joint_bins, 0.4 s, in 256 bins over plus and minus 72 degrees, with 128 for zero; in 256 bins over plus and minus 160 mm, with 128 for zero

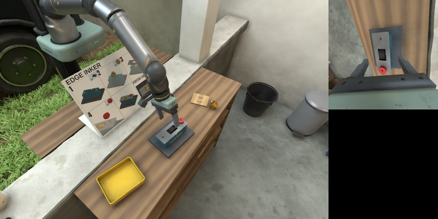R joints -1 70 -14 51 18 43 85, 804 -63 113, 30 -3 -95, -94 14 -30, 86. Torso joints 566. Base. Camera 1079 -460 732, -40 53 -75, 80 60 0

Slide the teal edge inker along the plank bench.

129 133 128 122 128 129 128 199 128 128 128 128
